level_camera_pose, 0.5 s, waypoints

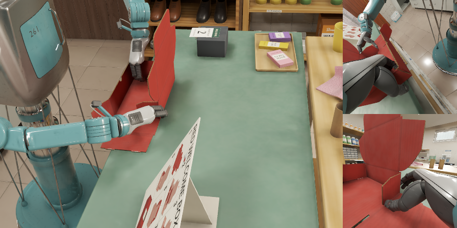R -128 810 1018, 17 68 71, 94 -32 8, 59, tips 27 13 124, 21 88 125, 5 85 125. L -172 811 1278, 9 98 18, 15 -19 97, 29, tips 15 -24 124, 21 -67 123, 4 -68 124. Base. Camera 1690, -5 62 78, 100 7 0
R468703504517568571594468508059t500500500i500500500m500500500 L457703569509598518515481597029t500500500i500500500m500500500 B500500500

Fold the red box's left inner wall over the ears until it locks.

R468704504517569570594467509062t489495500i500498500m500499500 L457702569508598519516480597039i500485503m500495502 B499500500
